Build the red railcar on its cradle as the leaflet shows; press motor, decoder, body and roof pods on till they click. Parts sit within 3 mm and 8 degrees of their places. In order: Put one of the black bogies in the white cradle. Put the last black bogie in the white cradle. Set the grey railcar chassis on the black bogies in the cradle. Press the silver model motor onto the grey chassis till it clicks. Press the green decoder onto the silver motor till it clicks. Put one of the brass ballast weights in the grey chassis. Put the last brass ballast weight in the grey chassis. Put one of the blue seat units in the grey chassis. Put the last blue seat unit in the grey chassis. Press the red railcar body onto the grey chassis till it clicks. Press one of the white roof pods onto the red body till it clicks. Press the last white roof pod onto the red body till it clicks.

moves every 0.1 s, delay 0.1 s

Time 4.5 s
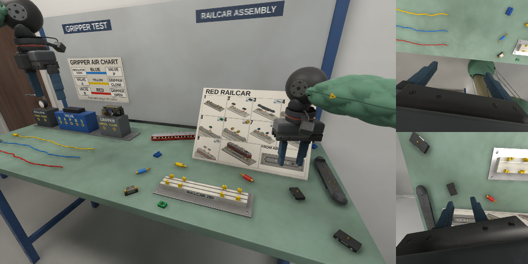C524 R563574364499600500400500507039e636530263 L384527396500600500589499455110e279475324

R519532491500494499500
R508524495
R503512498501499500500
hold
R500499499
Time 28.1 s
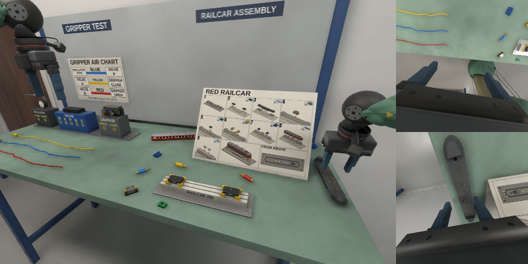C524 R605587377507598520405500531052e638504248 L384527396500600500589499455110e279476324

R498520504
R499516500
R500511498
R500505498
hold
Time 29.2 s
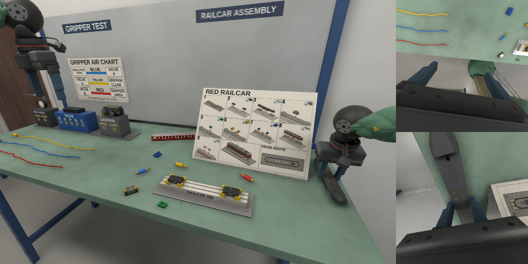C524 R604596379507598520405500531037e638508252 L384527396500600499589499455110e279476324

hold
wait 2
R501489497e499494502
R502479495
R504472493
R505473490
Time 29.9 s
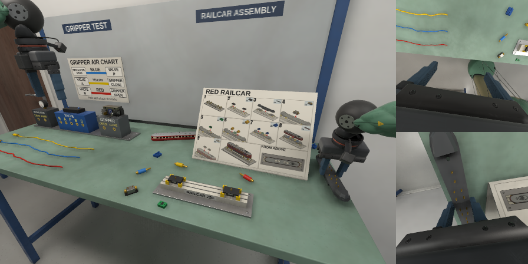C524 R605592378507598520405500531037e638506251 L384527396500600499589499455110e279476324

R504481493
hold
hold
hold
R501486496500504500500
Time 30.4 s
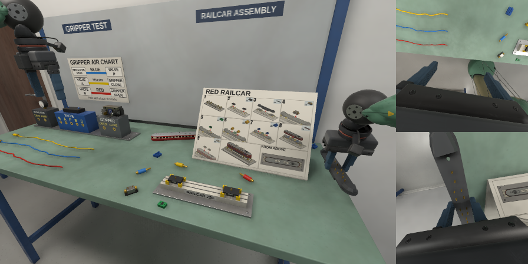C524 R606586376507598520405500531037e639504247 L384527396500600499589499455110e279476324

R502475491500509500500
R504473479501513500500e500491485
R502481469500516500500e501494479
R484488472500518500500e500495490
R463495483500519500500e498494510
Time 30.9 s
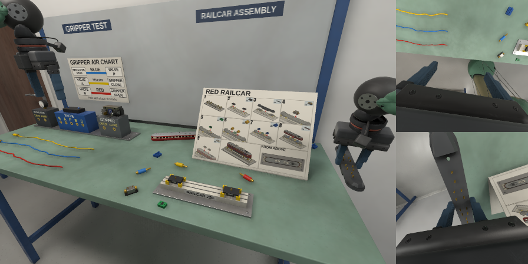C524 R607577367511598518414500550037e639501239 L384527396500600500589499455110e279476324

R449499493500519500500e496492526
R448499498500518500500e495490531
R447498500500518501500
R449497500500518501500
R447497500500519500500
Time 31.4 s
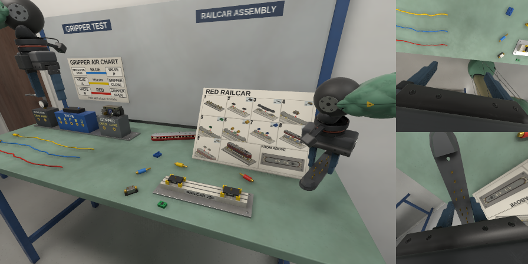C524 R581577364516598514435500576037e637497248 L384527396500600499589499455110e279476324

R448498500500519500500e487489547
R450499501500518501500e485491547
R448498502500519501500e484491548
R450498502500519500500e482493548
R449498501500518500500e480493548
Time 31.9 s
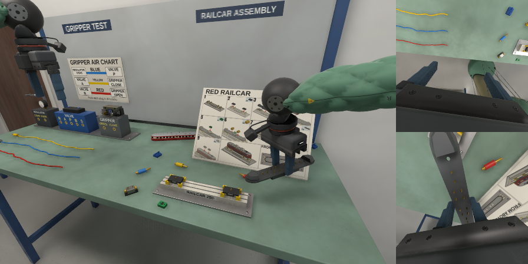C524 R554576364520598507465500594037e630491270 L384527396500600499589499455110e279476324

R448499500500518500500e478493548
R449498500500518500500e476494548
R448499501500519500500e473495549
R449500502500519501500e472498547
R449501501501518501500e469499546
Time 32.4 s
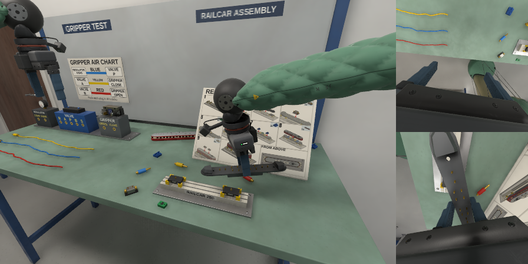C524 R527577365521598500499500600037e617487294 L384527396500600499589500455110e279475324

R450502501501518500500
R451505501500518500500
R454508501500517500500
R469513500500512501500
R484516499500507501500
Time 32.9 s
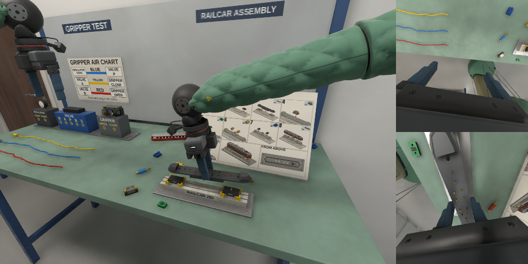C524 R501580365521598494530500595037e600487316 L383527396500600499589499455110e279475324

R496511498
R500502498501501500500
Re496499503
hold
hold
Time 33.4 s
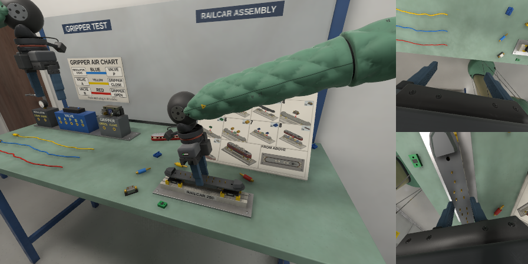C524 R499584365520598493534500594037e598490320 L384527396500600499589500455110e279475324

R500502499
R501505499
R501506499
R500503499
R500502498
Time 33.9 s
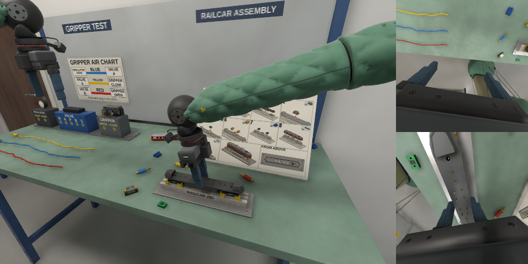C524 R499587365520598493534500594037e597491320 L384527396500600499589499455110e279476324

R500502498
R500502499
R500501499
hold
hold
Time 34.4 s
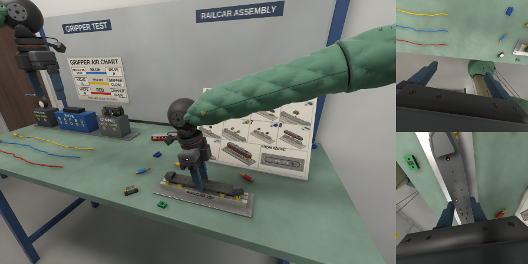C524 R499588365520598493534500594037e597492321 L384527396500600499589499455110e279476324

R501499499500500499514
R501499499500500499511
hold
hold
R500495498
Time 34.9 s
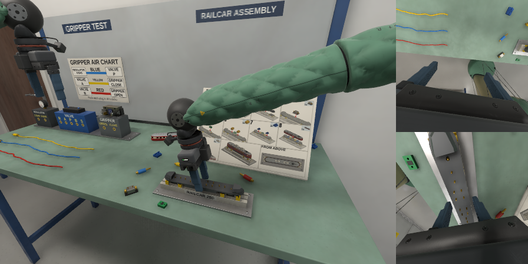C524 R499589365520598493534500594048e597492321 L384527396500600499589499455110e279476324

R500483498500500501500
R494473500500497501500
R481472502501491503500e490488506
R467478503501485504497
R459485505501483504507
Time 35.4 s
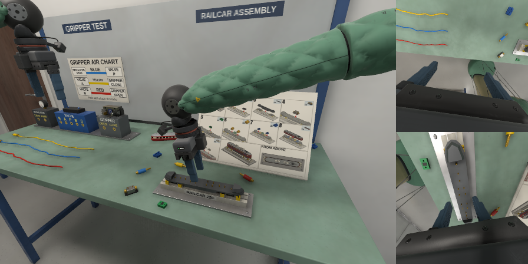C524 R494579365518598495526500597048e596488321 L384527396500600499589500455110e279475324

R455492506501482504496
R454496506501482505500
R453497504501482506492e471510526
R453499504500482505500e471510526
R452500504500481505496e467512527
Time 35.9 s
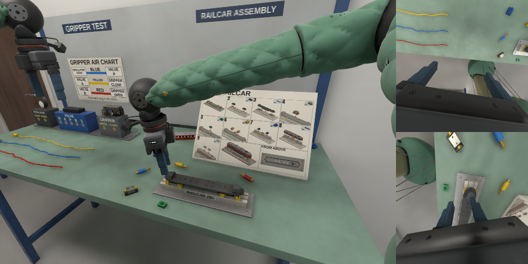C524 R470576368511599501494500600037e583489332 L384527396500600499589499455110e279475325

R452503504500482505500e468516526
R454507504499482505500e469519525
R457513504499482505500e469524524
R465517503499484505500e474526520
R479521500499489504500e484524513
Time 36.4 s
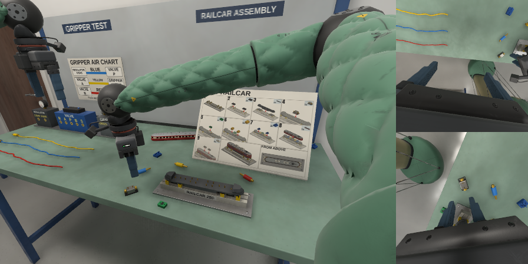C524 R446581370503600501462500592033e566495344 L383527396500600499589499455110e280475325

R492518499500493502500e491519508
R499509498e496511504
hold
R500499499
hold
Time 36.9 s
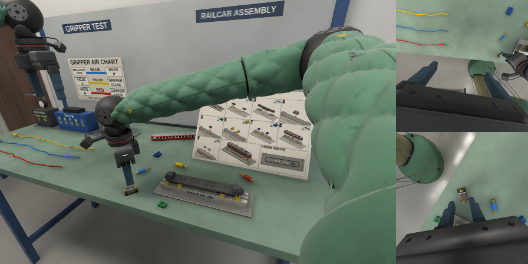C524 R442587370500600500454500589033e563502347 L384527396500600499589500455110e280475325

R500502499
R500509499
R500516499
R500519499
R500518499
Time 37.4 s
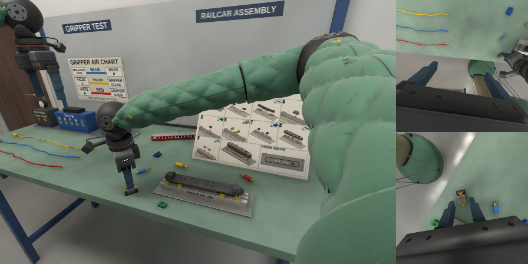C524 R442592370500600500454500589033e562504347 L383527396500600499589499455110e280475325

R500514499
R500509499
hold
hold
R501498498500500500476
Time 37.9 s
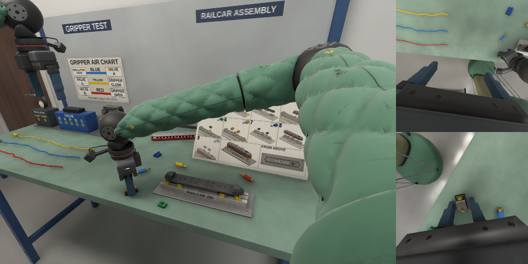C524 R442598370500600500454500589033e561508348 L384527396500600499589499455110e280475325

hold
R500499499
hold
hold
hold
R500489498
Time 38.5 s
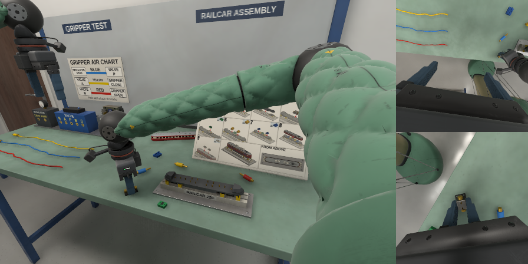C524 R442598370500600500454500589020e561508348 L384527396500600499589499455110e280475325

R500480498
R501473499
R501474499
R500482499
R500493498
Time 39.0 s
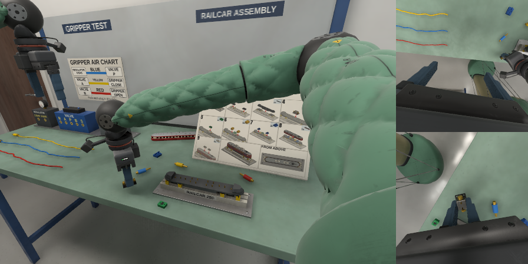C524 R442589370500600500454500589020e562503347 L384527396500600499589499455110e280475325

hold
hold
R505487498500505500500
R511476497500510500500e509486493
R525473495500514500500e520483486
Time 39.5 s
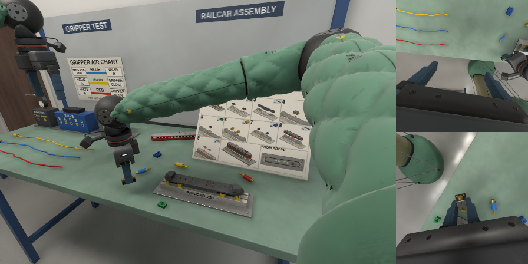C524 R442586370500600500456500590020e563502346 L383527396500600499589499455110e280475325

R539477493500517500500e531486479
R549483493500519500500
R551489492500519500500
R551495492500519500500
R551498492500519499500
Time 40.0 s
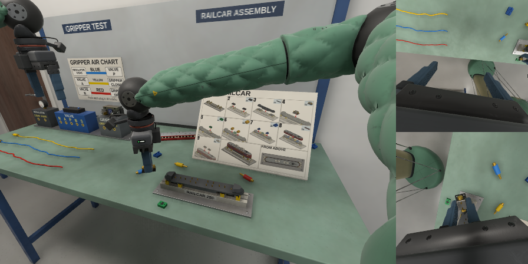C524 R462576368500600500485500599020e581494334 L384527396500600500589499455110e280475325

R553500492500520499500e537499467
R552501492500519500500e536500465
R551504492500519500500e533503466
R546509492500518500500e528507470
R532514495500514500500
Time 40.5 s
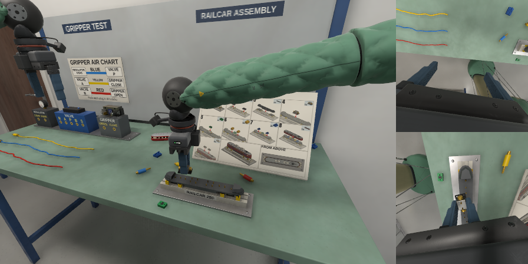C524 R489577366500600500520500598020e602494316 L384527396500600499589499455110e279475324

R518516497500509500500
R507511499500504499500
hold
hold
hold
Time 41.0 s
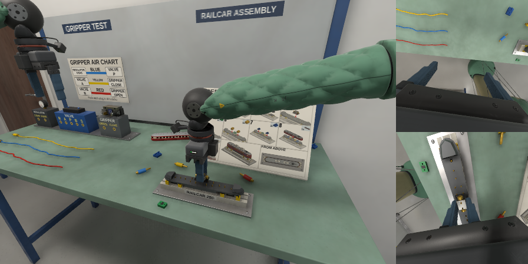C524 R499583365500600500534500594020e608497311 L384527396500600499589499455110e279476324

R501498498
hold
hold
R501498498
hold
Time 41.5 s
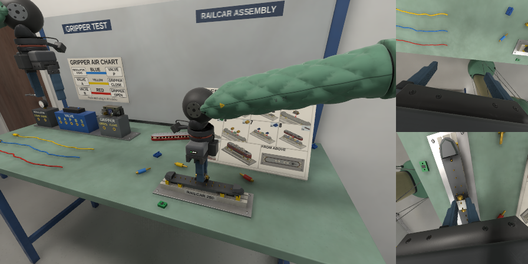C524 R499583365501600500534500594020e608497310 L384527396500600499589499455110e279475324

hold
R500499499
hold
R500501499
R500503499
R500504498
R500504498
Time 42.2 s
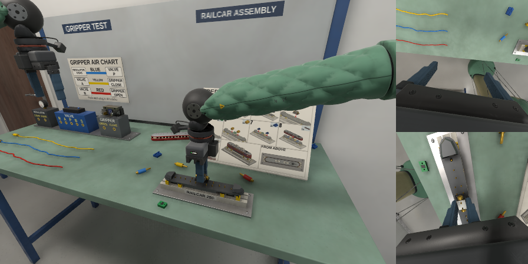C524 R499584365501600500534500594020e608497311 L384527396500600499589499455110e279476324

R500503498
R500503499
R500503499
R501503499
R501503498
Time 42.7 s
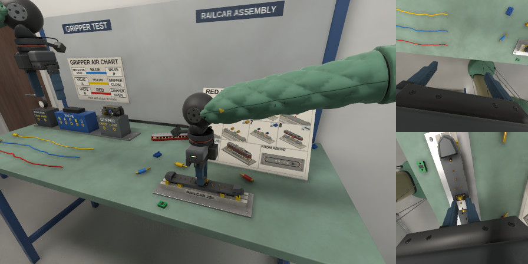C524 R499586365501600500534500594020e608499311 L384527396500600499589499455110e279476324

R501503498
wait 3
R501501498
R501500498
hold
hold
R500499498500500500509
R500498499
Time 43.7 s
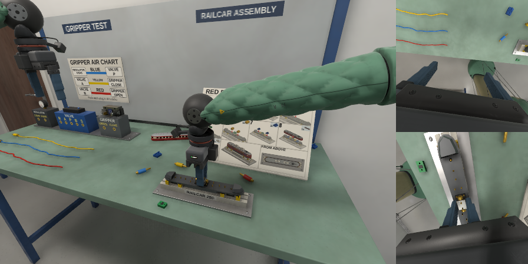C524 R499586365500600500534500594020e608499311 L384527396500600499589499455110e279476324

R500497499
hold
R501496498500500500509
R501496498500500500509
hold
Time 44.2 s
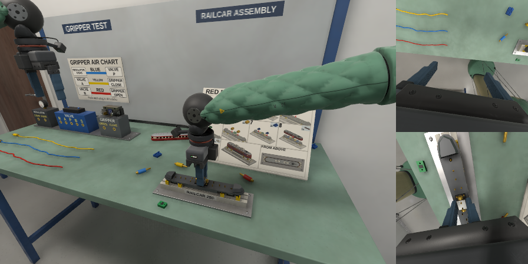C524 R499586365500600500534500594020e608499311 L384527396500600499589499455110e279476324

R500497499500500500509
hold
R500498499500500500509
hold
R500499498
R500501498500500500515
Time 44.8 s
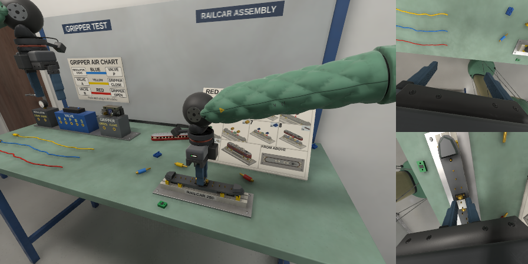C524 R499586365500600500534500594021e608499311 L384527396500600499589499455110e279475324

R500501498500500500510
hold
R501499499
hold
R501489499
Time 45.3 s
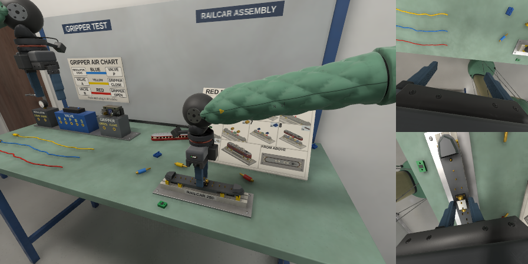C524 R499586365501600499534500594031e608499311 L384527396500600499589499455110e279476324

R500476498
R487472494500501500500e491484506
R468479489500503500500e481484519
R453488485501504500500
R447496483500505500500
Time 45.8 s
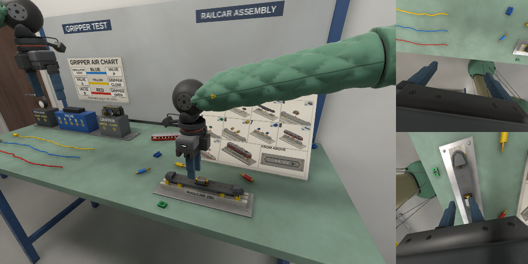C524 R491577362500600500537500593031e605493313 L384527396500600500589500455110e279475324

R451508483500504500500
R460519486500504501500
R474524489500503501500
R488524494500502501500e488515515
R497517497
